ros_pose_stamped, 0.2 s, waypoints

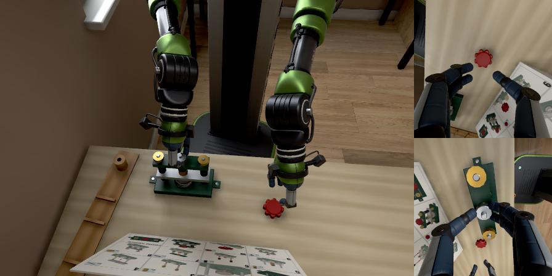R 497 -20 896, -1 1 -100, -99 -12 0, 20, tips 0 -19 146, 12 17 147, -12 19 147. L 498 249 859, 0 0 -100, 88 48 0, 35, tips 0 26 145, 12 -26 147, -12 -26 147. Base. Camera 869 190 1542, -56 -20 -80, -31 95 -2
right_pose: {position: {x: 0.4968, y: -0.0197, z: 0.8960}, orientation: {x: -0.747, y: 0.665, z: 0.004, w: 0.000}}
right_gripper: {position: 0.0200}
right_thumb: {thumb_x: 0.0000, thumb_y: -0.0190, thumb_z: 0.1459}
right_index: {index_x: 0.0115, index_y: 0.0175, index_z: 0.1468}
right_middle: {middle_x: -0.0115, middle_y: 0.0188, middle_z: 0.1469}
left_pose: {position: {x: 0.4984, y: 0.2491, z: 0.8593}, orientation: {x: 0.512, y: 0.859, z: 0.000, w: 0.000}}
left_gripper: {position: 0.0349}
left_thumb: {thumb_x: 0.0000, thumb_y: 0.0263, thumb_z: 0.1451}
left_index: {index_x: 0.0115, index_y: -0.0255, index_z: 0.1467}
left_middle: {middle_x: -0.0115, middle_y: -0.0259, middle_z: 0.1467}
base: {forward: 0.0000, left: 0.0000, turn_left: 0.000}

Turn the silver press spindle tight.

right_pose: {position: {x: 0.4967, y: -0.0201, z: 0.8953}, orientation: {x: -0.570, y: 0.822, z: 0.004, w: 0.000}}
right_gripper: {position: 0.0040}
right_thumb: {thumb_x: 0.0000, thumb_y: 0.0023, thumb_z: 0.1359}
right_index: {index_x: 0.0115, index_y: 0.0009, index_z: 0.1402}
right_middle: {middle_x: -0.0115, middle_y: -0.0007, middle_z: 0.1399}
left_pose: {position: {x: 0.4983, y: 0.2493, z: 0.8593}, orientation: {x: 0.512, y: 0.859, z: 0.000, w: 0.000}}
left_gripper: {position: 0.0353}
left_thumb: {thumb_x: 0.0000, thumb_y: 0.0264, thumb_z: 0.1451}
left_index: {index_x: 0.0115, index_y: -0.0253, index_z: 0.1467}
left_middle: {middle_x: -0.0115, middle_y: -0.0264, middle_z: 0.1465}
base: {forward: 0.0001, left: 0.0000, turn_left: 0.000}
